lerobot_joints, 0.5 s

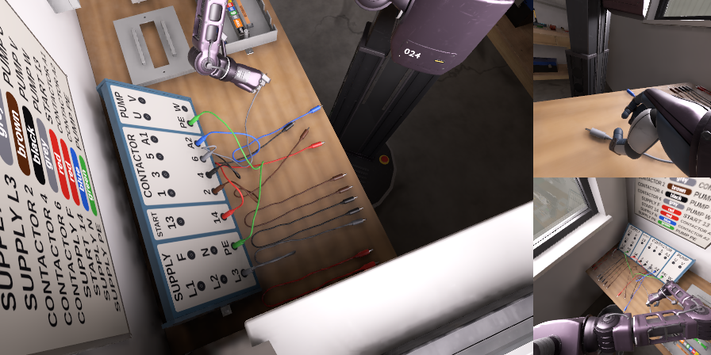R joints 34 95 -85 94 -43 74 75, 147 -390 63, -49 13 -86, 10 99 9, 10, tips 14 23 91, 14 55 92, 5 37 63, -8 33 56, -18 32 50. Torso joints 744. Base. Camera 750 -200 958, -33 -7 -94, -32 95 4
{"j1.pos": 33.8, "j2.pos": 95.2, "j3.pos": -85.2, "j4.pos": 93.9, "j5.pos": -42.6, "j6.pos": 74.1, "j7.pos": 75.2, "grip.pos": 13, "thumb_x.pos": 14.4, "thumb_y.pos": 23.4, "thumb_z.pos": 90.8, "index_x.pos": 14.4, "index_y.pos": 55.5, "index_z.pos": 91.5, "middle_x.pos": 5.3, "middle_y.pos": 37.0, "middle_z.pos": 62.6, "ring_x.pos": -8.3, "ring_y.pos": 33.4, "ring_z.pos": 55.9, "little_x.pos": -17.6, "little_y.pos": 32.5, "little_z.pos": 50.1, "t1.pos": 743.8, "forward.pos": 0.0, "left.pos": 0.0, "turn_left.pos": 0.0}

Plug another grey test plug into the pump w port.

{"j1.pos": 28.5, "j2.pos": 90.3, "j3.pos": -90.5, "j4.pos": 91.1, "j5.pos": -42.3, "j6.pos": 66.4, "j7.pos": 67.4, "grip.pos": 13, "thumb_x.pos": 14.3, "thumb_y.pos": 22.8, "thumb_z.pos": 90.5, "index_x.pos": 14.4, "index_y.pos": 55.9, "index_z.pos": 91.3, "middle_x.pos": 5.2, "middle_y.pos": 37.0, "middle_z.pos": 62.9, "ring_x.pos": -8.3, "ring_y.pos": 33.4, "ring_z.pos": 55.8, "little_x.pos": -17.4, "little_y.pos": 32.4, "little_z.pos": 50.1, "t1.pos": 743.8, "forward.pos": 0.0, "left.pos": 0.0, "turn_left.pos": 0.0}
